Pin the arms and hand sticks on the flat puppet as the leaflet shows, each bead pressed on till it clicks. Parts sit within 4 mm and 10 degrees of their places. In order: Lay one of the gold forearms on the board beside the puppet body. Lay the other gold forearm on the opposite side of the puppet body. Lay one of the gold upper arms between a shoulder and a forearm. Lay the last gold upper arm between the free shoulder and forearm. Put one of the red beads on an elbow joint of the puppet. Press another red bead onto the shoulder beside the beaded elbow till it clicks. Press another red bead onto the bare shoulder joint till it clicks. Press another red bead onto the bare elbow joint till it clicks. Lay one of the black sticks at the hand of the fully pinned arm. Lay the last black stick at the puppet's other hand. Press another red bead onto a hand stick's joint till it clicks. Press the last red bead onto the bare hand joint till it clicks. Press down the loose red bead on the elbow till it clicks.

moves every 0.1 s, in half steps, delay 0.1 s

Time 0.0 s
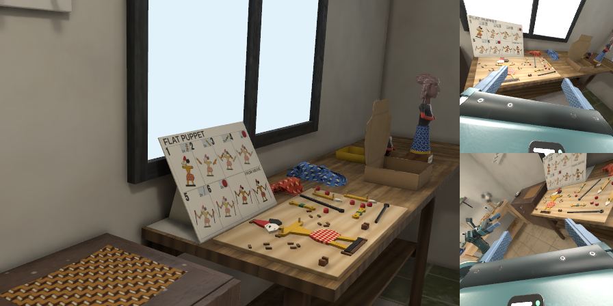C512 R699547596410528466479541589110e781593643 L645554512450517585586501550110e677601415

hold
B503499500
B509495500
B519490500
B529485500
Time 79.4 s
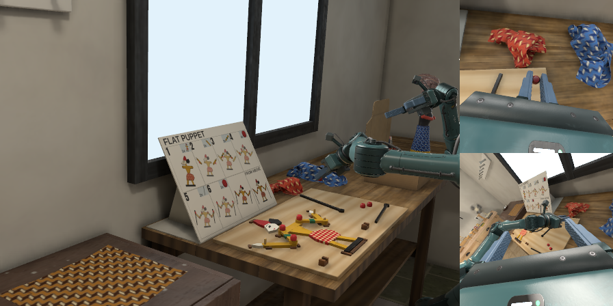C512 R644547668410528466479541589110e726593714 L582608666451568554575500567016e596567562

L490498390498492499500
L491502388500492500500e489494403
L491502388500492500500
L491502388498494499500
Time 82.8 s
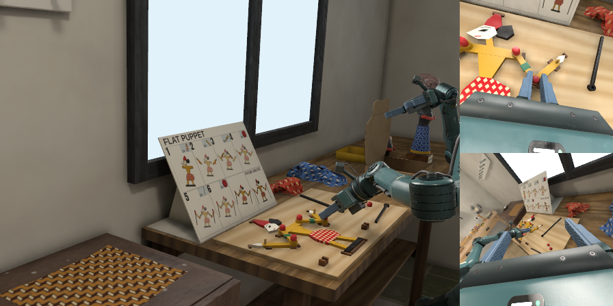C512 R644547668410528466479541589110e726593714 L572616589442569544561500579016e607570490

hold
L500496500
L500488500497500497500
L499480502493500490500
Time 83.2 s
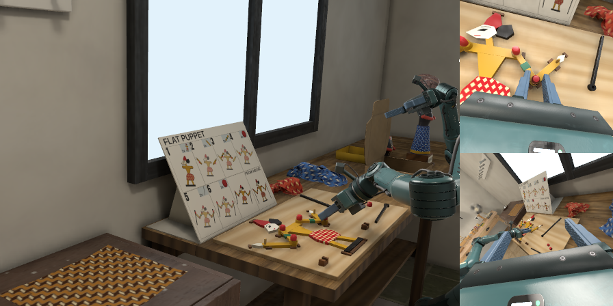C512 R644547668410528466479540589110e726593714 L572617589443569544561500579025e607569490

L497482501486500483500
L496490500478500475500
L497494501476500470500
L500496500475500469500
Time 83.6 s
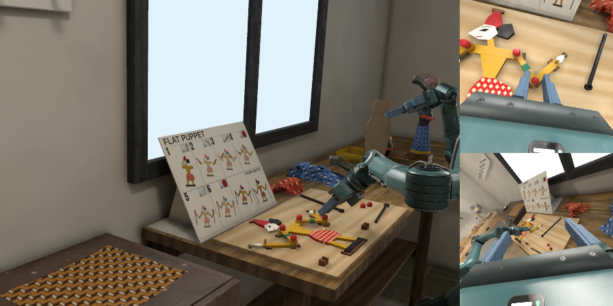C512 R644547668410528466479540589110e726593714 L571613589454581535561501579025e603564496

L501496498475500469500
L501496498476500470500
L503498497476500470500
L505502498476500470475
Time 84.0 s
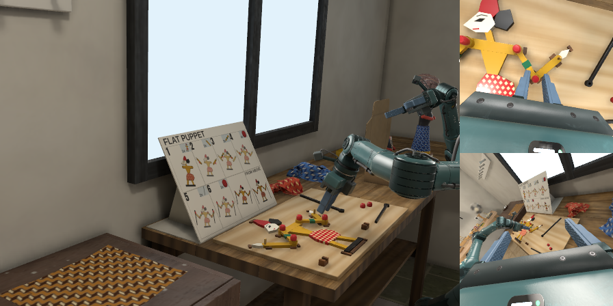C512 R644547668410528466479541589110e726593714 L572612589471593522561500579025e600562503

L505506498477500472500
L504506495478498475500
L503504497484500482500
L503502499489500486500
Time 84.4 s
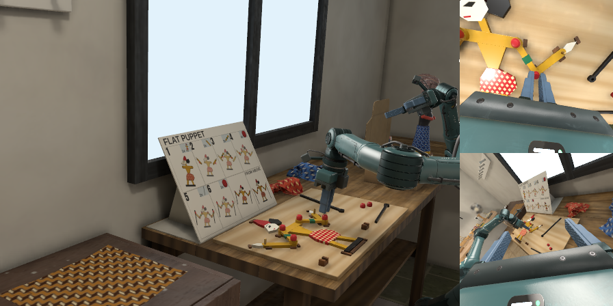C512 R644547668410528466479541589110e726593714 L573613588491599506561501579006e596560512

L503502499493500490500
L501504498496500494500
L501508498
L500512500
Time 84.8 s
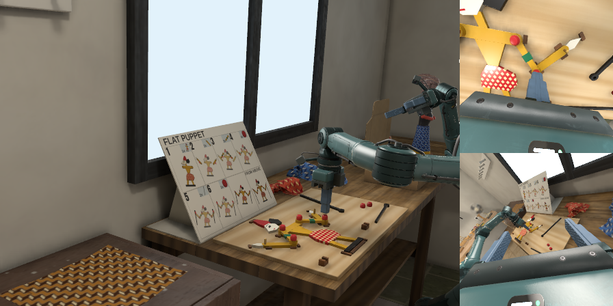C512 R644547668410528466479540589110e726593714 L573614588500600500561500579000e595560516

L500512500
L500510500
L500508500
hold
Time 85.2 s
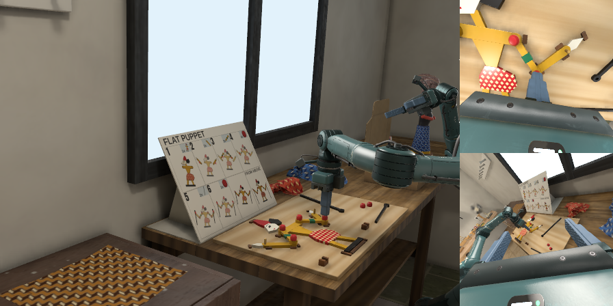C512 R644547668410528466479540589110e726593714 L573615588499600500561500579000e595561516

hold
L500516500e499500502
L500522500e499500502
L501528498
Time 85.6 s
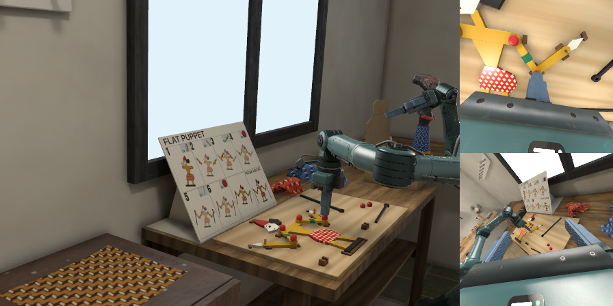C512 R644547668410528466479541589110e726593714 L573615588499600500561500579000e595560516

L499532497498500499500
L499534497
hold
hold
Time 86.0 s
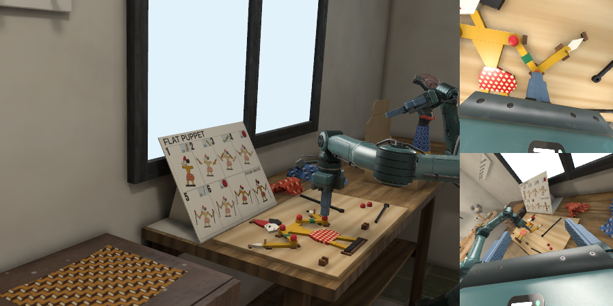C512 R644547667410528466479540589110e726594713 L573616588498600500561501579000e595560516

L501516498
L500498500
L500478509
L500462520500504500524
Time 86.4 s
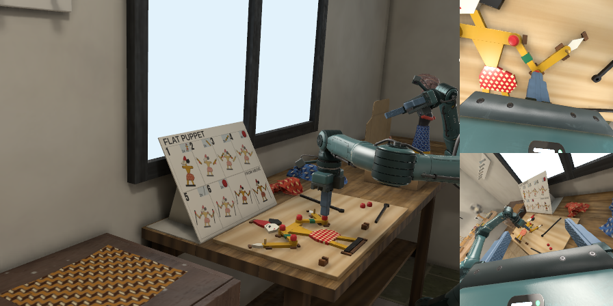C512 R643547668410528466479541589110e726594714 L573614589500600499561501579000e594559517

L502464529500524500500
L504480535502546501500
L505490537502560501500
L507492538500564500500
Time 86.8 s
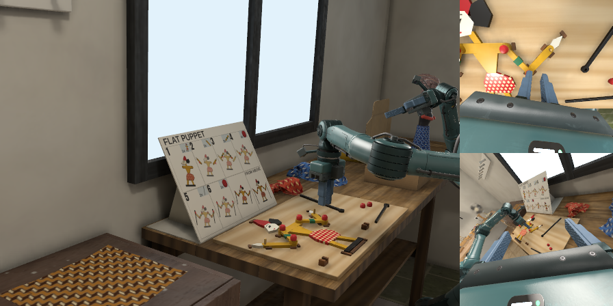C512 R644547668410528466479540589110e726593714 L574609596499600500581501559024e593557523

L507494538500566500500
L508496536501564498500
L507498534501564498500
L507498534502566501500
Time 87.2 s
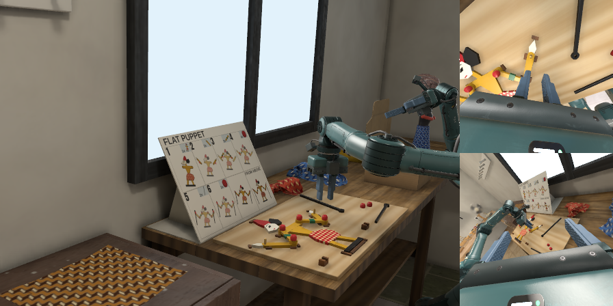C512 R644547668410528466479540589110e726593714 L576608604500600500599500515024e592558530

L507500534502566501500
L507500534503564499500
L508500532503564499500e500496524
L508498532504566500500
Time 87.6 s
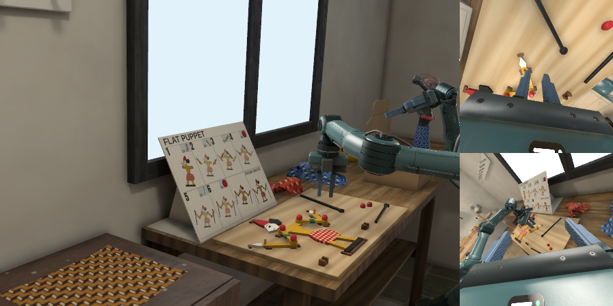C512 R644547668410528466479541589110e726593714 L577607611501600501595500468024e592558536

L508498532505566498500
L506500531504566495500
L507500529504564495500
L507500529504564495500
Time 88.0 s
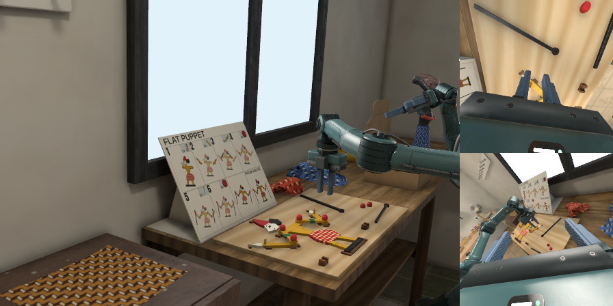C512 R644547668410528466479541589110e726593714 L578607616503600503573500432024e592558540

L505502528503564497500
L504502530502566496500
L504502530502566496500
L503502528502566495500
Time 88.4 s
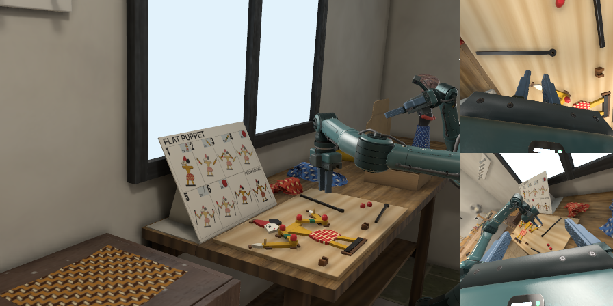C512 R644547668410528466479541589110e726593714 L580607624508600502528500404024e593560549

L501504527502566495500
L500504529500566496500
L502506529500564496500
L501508527500564496500
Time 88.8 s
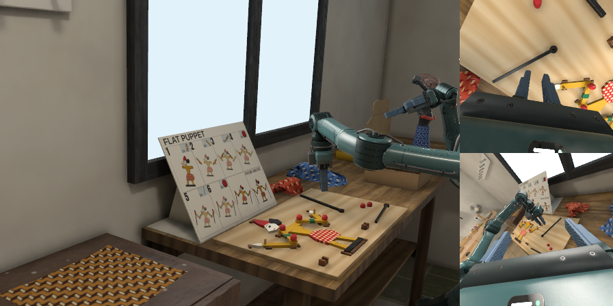C512 R644547668410528466479541589110e726593714 L580608629512599497481500402024e595561559

L499510526500566496500
L499512526497566497500
L500516524497564497500
L497520521499560497500
